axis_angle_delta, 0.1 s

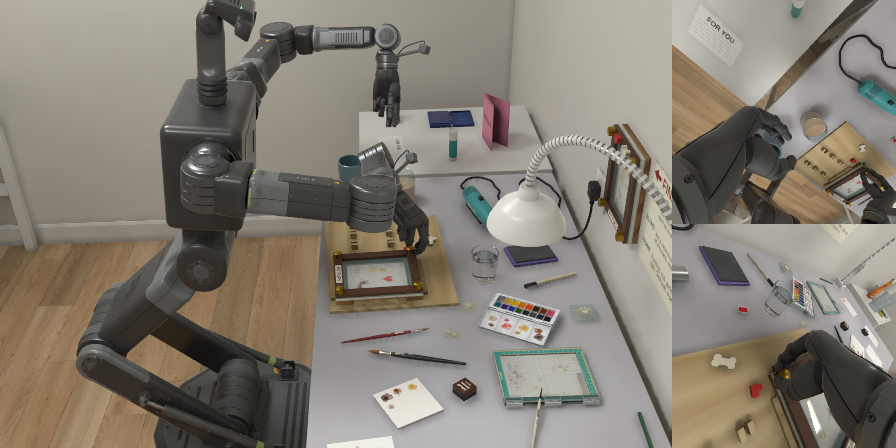R 460 2 53, 0 1 -100, 68 -73 -1, 9, tips 15 35 123, 23 53 124, 9 65 127, -10 43 56, -22 41 51. L 422 402 201, -9 -88 -47, -5 -46 88, 23, tips 15 -27 124, 24 -66 125, 6 -66 125, -10 -40 66, -21 -39 59. Base. Camera 381 -1607 1117, -5 85 -53, 100 3 -5

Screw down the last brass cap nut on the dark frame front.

right position: -0.3 -0.2 0.0; rotation: -0.68 0.40 -0.62 1.0; gripper: 1.4; thumb: 0.0 -0.4 0.1; index: 0.0 0.4 0.0; middle: -0.1 0.0 0.0; ring: 0.0 0.0 0.0; little: 0.0 0.0 0.0
left position: -0.1 -0.1 0.1; gripper: 2.4; thumb: 0.0 0.0 0.0; middle: 0.0 0.0 0.0; little: -0.1 0.0 -0.1
base: 0.0 0.0 0.0
